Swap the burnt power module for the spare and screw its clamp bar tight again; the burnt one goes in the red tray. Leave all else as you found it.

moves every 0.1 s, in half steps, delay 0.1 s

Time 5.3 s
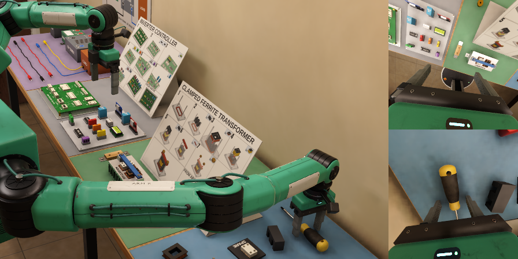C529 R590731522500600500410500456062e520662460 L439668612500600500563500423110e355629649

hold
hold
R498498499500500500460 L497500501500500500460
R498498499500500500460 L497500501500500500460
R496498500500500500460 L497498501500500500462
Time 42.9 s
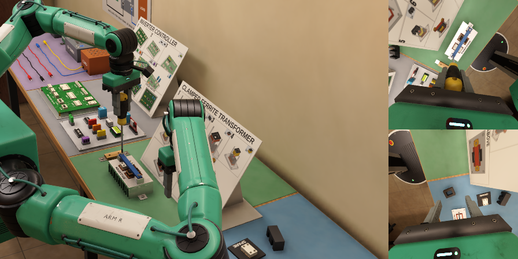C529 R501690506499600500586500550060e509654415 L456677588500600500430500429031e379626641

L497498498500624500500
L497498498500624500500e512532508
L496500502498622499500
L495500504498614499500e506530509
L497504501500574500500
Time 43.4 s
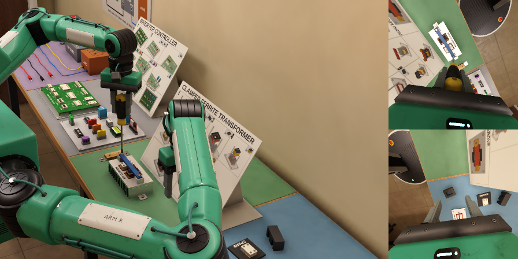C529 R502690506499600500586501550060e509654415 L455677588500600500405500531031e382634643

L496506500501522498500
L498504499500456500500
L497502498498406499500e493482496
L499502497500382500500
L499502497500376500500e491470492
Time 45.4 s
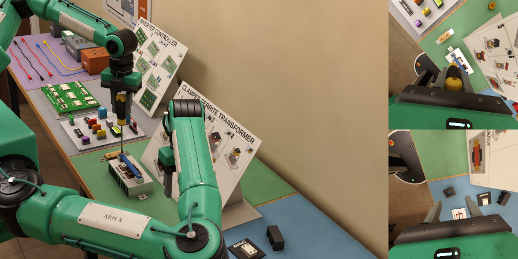C529 R501690506499600500586500550060e509654415 L455678588500600500599500485031e374606630

L496502500500376500500e494454458
L497502498500376500500
L497502498500384500500e499450442
L497502501500426500500
L497502501500470500500
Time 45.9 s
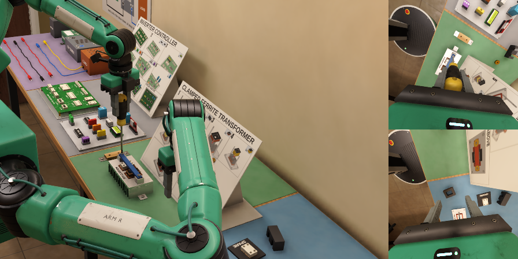C529 R502690506499600500586501550060e509654415 L455678588500600500559500580031e372594619

hold
hold
L497496501
L497492501500510500500
L497492501500550500500e503516518
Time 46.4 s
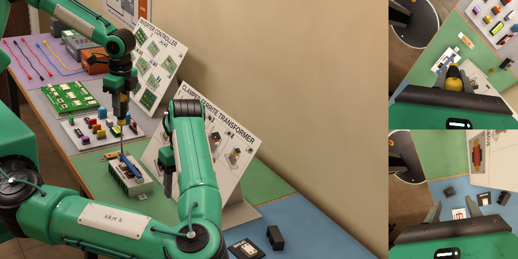C529 R502690506499600500586500550060e509654415 L455678588500600500548500588031e372592617

L497496501500594500500e507534538
L500498500500618500500
L498498503498622499500e511550550
L498498503498624499500
L498498499500624500500e511548538
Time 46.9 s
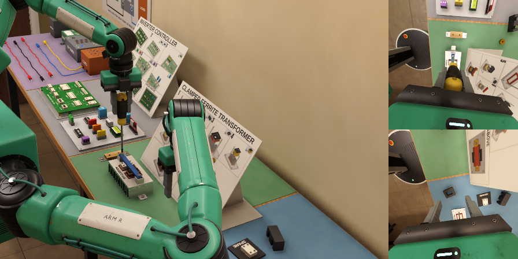C529 R502690506499600500586500550060e509654415 L455677588500600500596500529031e373600626

L499500497500624500500
L501498498500622500500e513544527
L500498500500622500500
L498498499500624500500e511540524
L496500500498624499500
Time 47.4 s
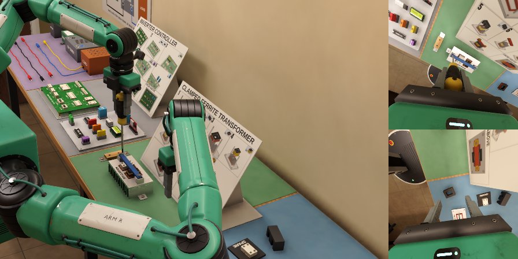C529 R502690506499600500586500550060e509654415 L456677588500600500569500428031e376612634

L497498501498624499500e510540521
L498498499500622500500
L498498499500622500500e515536514
L495500497501624498500
L493498496501624498500e510534514
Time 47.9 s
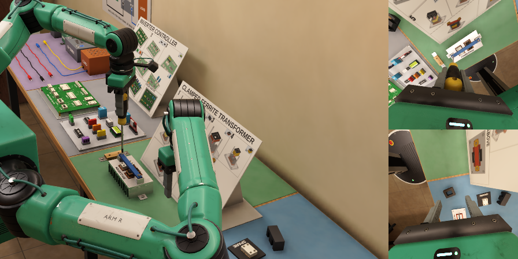C529 R502690506499600500586500550060e509654415 L456677588500600500467500406031e378622639

L497500498500624500500e514534511
L497498498500622500500
L496498502498622499500e510536511
L496498502498624499500
L497498501500624500500e512532508
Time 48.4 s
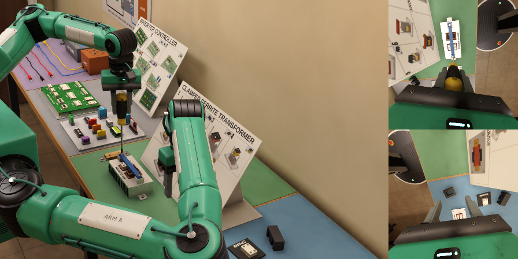C529 R502690506499600500586500550060e509654415 L455677588500600500401500487031e381631642

L494500498501616498500
L494504498501574498500
L497508501500522500500
L499504497500458500500e497488498
L500504500497410501500
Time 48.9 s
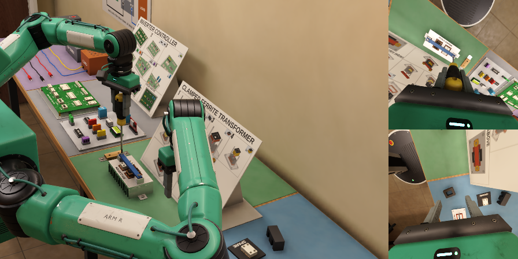C529 R501690506499600500586500550060e509654415 L455678588500600501419500559031e383637644

L498502499498386499500e492476495
L498502499498382499500
L498502499498380499500e491470492
L499502502497380501500
L499502502497380501500e492470490
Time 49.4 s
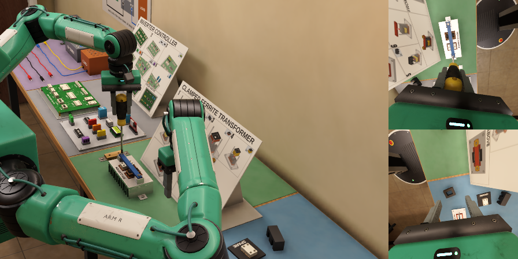C529 R501690506499600500586500550060e509654415 L455678588500600501405501470031e381630642

L499502497500380500500
L499502497500382500500e493466486
L497502501498382499500
L499502502498382499500e489470488
L499502502498382499500
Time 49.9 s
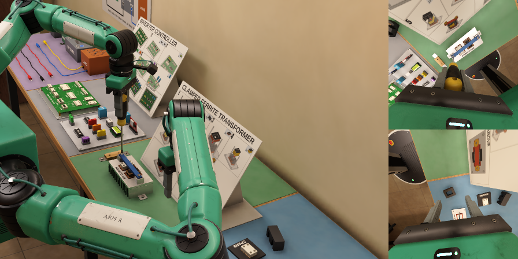C529 R501690506499600500586500550060e509654415 L455678588500600501479501402031e378621639

L497502501498380499500e492466483
L494502501499380497500
L497502498501382498500e491462477
L498502499500382500500
L497502501500382500500e494460472
